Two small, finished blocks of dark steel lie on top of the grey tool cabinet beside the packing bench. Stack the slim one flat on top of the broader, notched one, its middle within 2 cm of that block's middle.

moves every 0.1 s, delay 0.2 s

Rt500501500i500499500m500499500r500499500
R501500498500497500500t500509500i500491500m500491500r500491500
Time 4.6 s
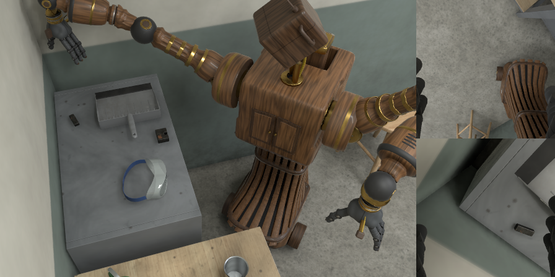C551 R364765578500600500588500452126t500425645i523574647m500574647r477574647e445736572 L612783395500600500413500548126t500576645i523426647m500426647r477426647e664698457

R502500494500492500500t500512500i500488500m500488500r500488500
R503499490500488500500t500511500i500489500m500489500r500489500
R505499486500487500500t500509499i500490499m500490499r500490499
R506501481500485500500t500507499i500489499m500489499r500489499
R507501477500484500500t500506500i500489500m500489500r500489500
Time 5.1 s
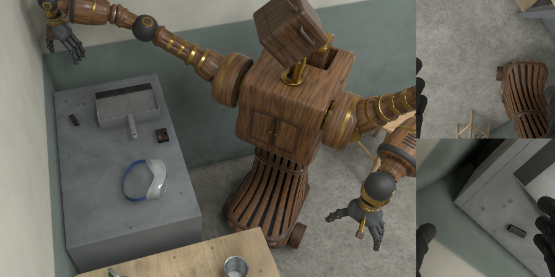C551 R365765573500600500594500466105t500437646i523560647m500560647r477560647e446735576 L612783395500600500413500548126t500576645i523426647m500426647r477426647e664698457

R508501474500483500500t500506500i500488500m500488500r500488500
R509501473499482500500t500507500i500487500m500487500r500487500
R509502472499482500500t500508500i500488500m500488500r500488500
R509502472500481500500t500509500i500488500m500488500r500488500
R509502472500481500500t500510500i500489500m500489500r500489500
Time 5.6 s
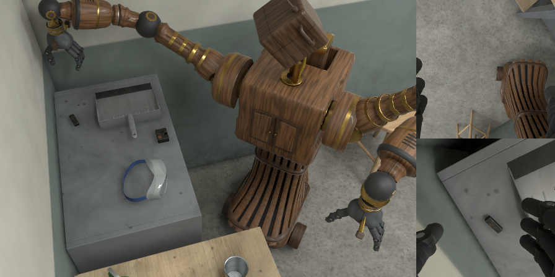C551 R370766559500600500600500498079t500446645i523542646m500542646r477542646e448735581 L612783395500600500412500548126t500576645i523426647m500426647r477426647e664698457

R509502472499482499500t500510500i500495500m500495500r500495500
R509503472499482499500t500511500i500495500m500495500r500495500
R508504474500483500500t500510500
R507504477500484500500t500511500
R506505481499485500500t500503500i500497500m500497500r500497500
